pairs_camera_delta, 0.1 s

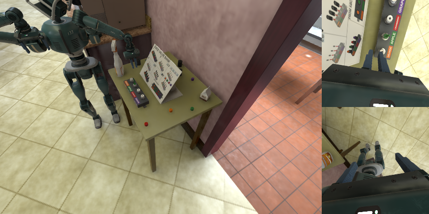R -809 -381 996, -1 61 79, -94 26 -21, 110. L -205 -319 1180, 12 78 61, -89 36 -28, 16. Base. Camera 907, 1 -62 -78

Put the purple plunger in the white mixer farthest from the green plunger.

R: position x=+0 y=+0 z=+0 | L: position x=+4 y=-48 z=+30 rotation rx=+0.2 ry=-0.1 rz=+0.1
